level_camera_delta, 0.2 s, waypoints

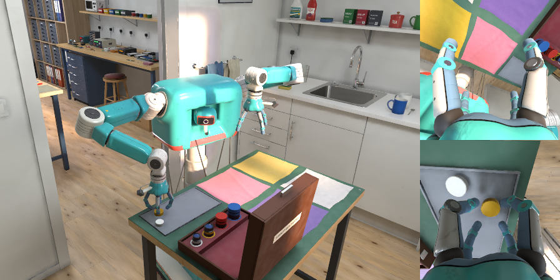R -187 808 1141, -1 100 1, -6 -1 100, 52, tips 0 -33 123, 33 0 123, 0 33 123, -32 0 123. L 191 528 1341, 0 100 0, 51 0 -86, 126, tips 0 73 123, 73 0 123, 0 -73 123, -73 0 123. Base. Camera 847, 1 41 91, 100 -2 0

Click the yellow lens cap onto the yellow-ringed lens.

R499505499500500500501t500500500i500500500m500500500r499500500 B500500500
